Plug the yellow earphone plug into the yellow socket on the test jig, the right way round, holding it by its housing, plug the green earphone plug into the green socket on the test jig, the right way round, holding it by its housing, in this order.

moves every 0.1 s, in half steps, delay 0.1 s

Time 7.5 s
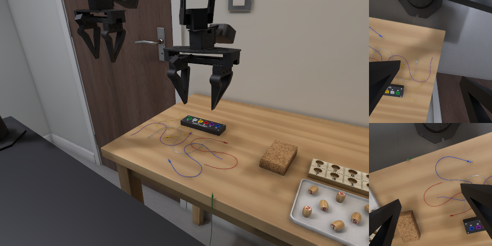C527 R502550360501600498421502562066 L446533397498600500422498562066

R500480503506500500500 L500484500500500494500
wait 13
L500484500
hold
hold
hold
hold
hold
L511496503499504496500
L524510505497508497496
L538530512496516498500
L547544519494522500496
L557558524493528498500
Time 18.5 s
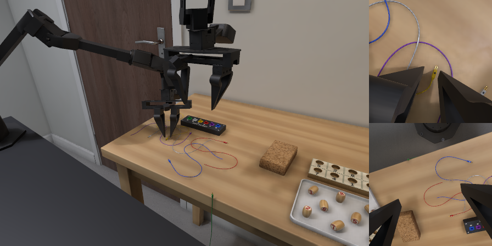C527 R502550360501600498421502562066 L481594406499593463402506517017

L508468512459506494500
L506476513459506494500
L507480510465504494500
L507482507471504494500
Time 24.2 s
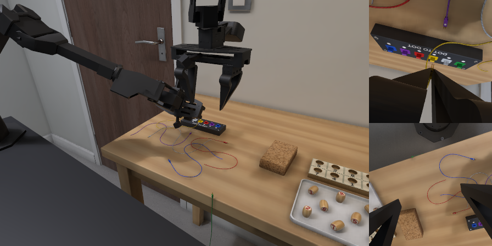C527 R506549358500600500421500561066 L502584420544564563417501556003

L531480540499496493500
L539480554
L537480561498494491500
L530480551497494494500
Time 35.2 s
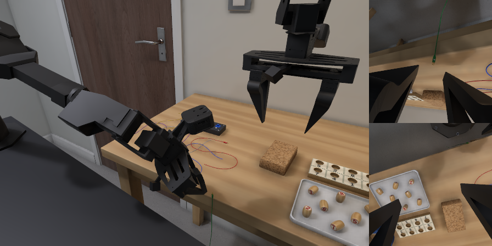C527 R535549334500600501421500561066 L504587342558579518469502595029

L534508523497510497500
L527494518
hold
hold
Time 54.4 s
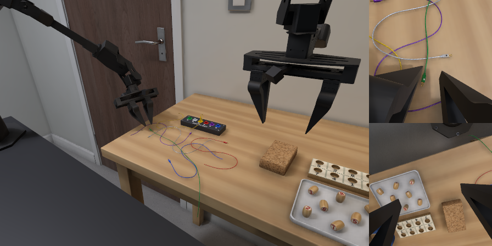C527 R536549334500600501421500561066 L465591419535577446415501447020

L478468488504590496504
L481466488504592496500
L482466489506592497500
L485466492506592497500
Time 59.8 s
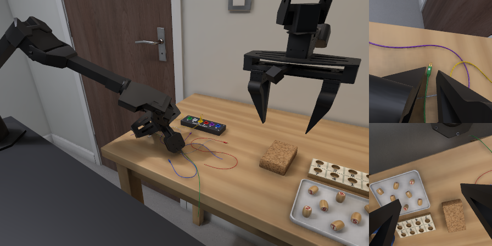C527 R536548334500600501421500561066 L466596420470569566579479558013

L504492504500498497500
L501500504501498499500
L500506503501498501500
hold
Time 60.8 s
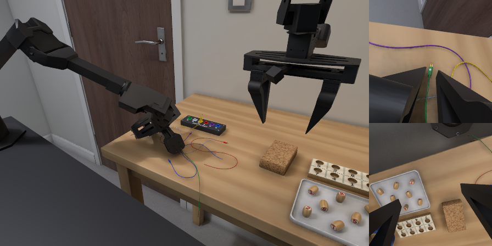C527 R536548334500600501421500561066 L465596420470568566579479558005

L500496503499498499500
hold
hold
hold
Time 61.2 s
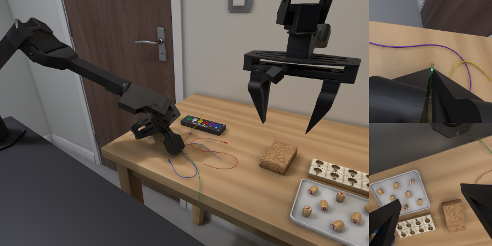C527 R536548334500600501421500561066 L465597420470568567579479557003

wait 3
L510474502500498494500
L518454502499500490500
L521440502495494486500
L524428503488486481500
L525416504479472474500
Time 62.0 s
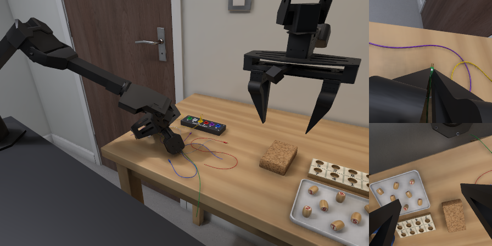C527 R536548334500600501421500561066 L465596420470569566579479558003

L527412505471460465500
L531412507462448456500
L534412504459440449500
L535418503460436444500
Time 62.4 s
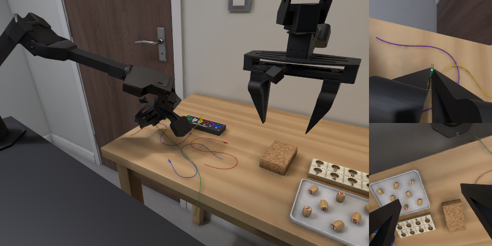C527 R536548334500600501421500561066 L467590420468580550564479574003

L537422505463434442500
L544426503468434438500
L549428504472436434500
L552434507478436431500
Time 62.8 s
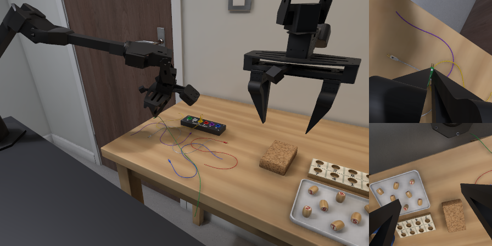C527 R536548334500600501421500561066 L472584420478595523528484595003

L559438508485436430500
L562442509492436429500
L563446507498438429500
L563450510505440428500
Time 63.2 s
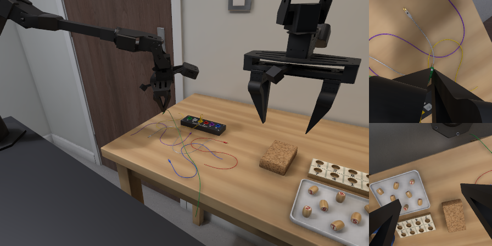C527 R536548334501600501421500561066 L479580421506599511487490599003

L560458516512440430500
L557478515520440436500
L553498514525444442500
L546504512531448448500
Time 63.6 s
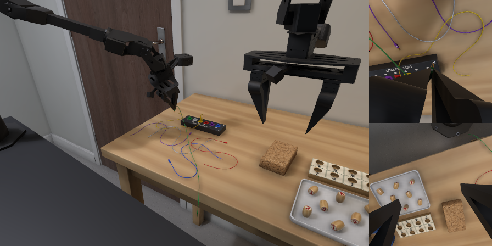C527 R536548334501600501421500561066 L487579424530593521452495588003

L539510513532454455500
L533506513531460463500
L532494511530468467500
L527486508524478476500
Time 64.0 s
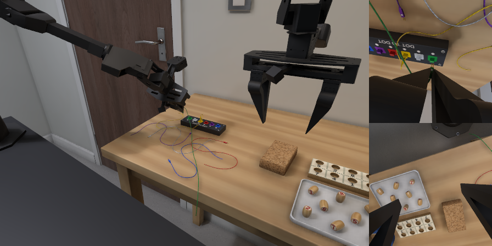C527 R536548334500600501421500561066 L493583427542576549423501564003

L525478504518486481500
L523474501512494486500
L518474499
L516474496
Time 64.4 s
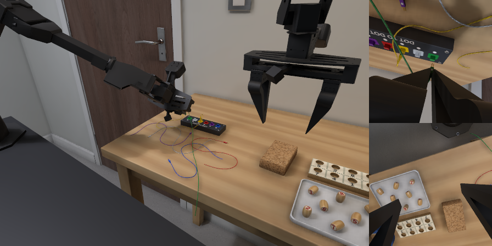C527 R536548334500600501421500561066 L495584428542567561417502555003

hold
hold
L518482511493500501500
L523486525484498506500
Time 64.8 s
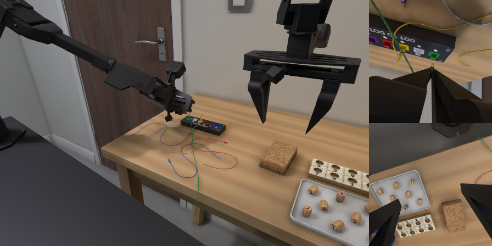C527 R536548334500600501421500561066 L495584429542566562416502555003

L527488538480496508500
L526486547477492505500
L525482539480494502500
L523478525486496499500
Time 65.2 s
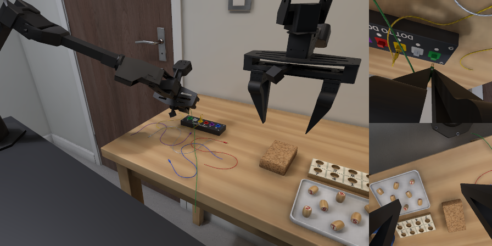C527 R536548334500600501421500561066 L497586433537575555416501554003

L519476512492498497500
hold
hold
L511474506
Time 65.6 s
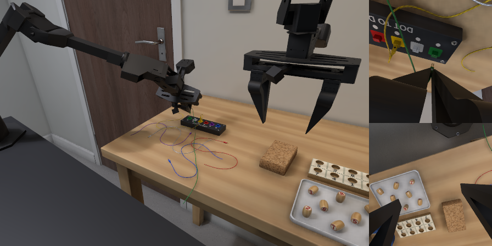C527 R536548334501600501421500561066 L499586434535578552415503553003

hold
L510482502499500496500
L507488496497502497500
hold
hold
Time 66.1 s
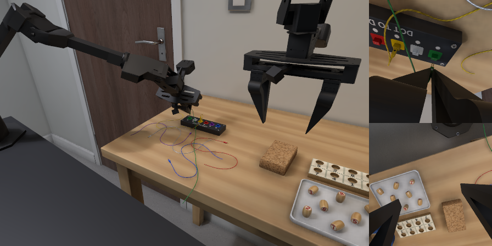C527 R536548334501600501421500561066 L499587434534579551415503553003

hold
L507482502
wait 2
L507482502500500497500
hold
L506482503
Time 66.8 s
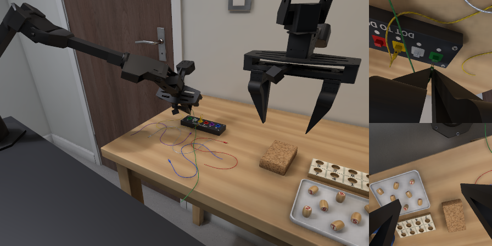C527 R536548334501600501421500561066 L499587434534579550415503553003

hold
L508478503502500496500
hold
hold
L508486503
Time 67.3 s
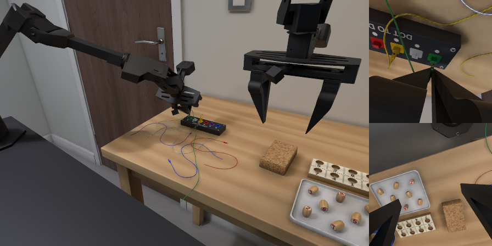C527 R536548334501600501421500561066 L498588434534580550415503553003

L508492503
L508494503
hold
L507490502500500497500
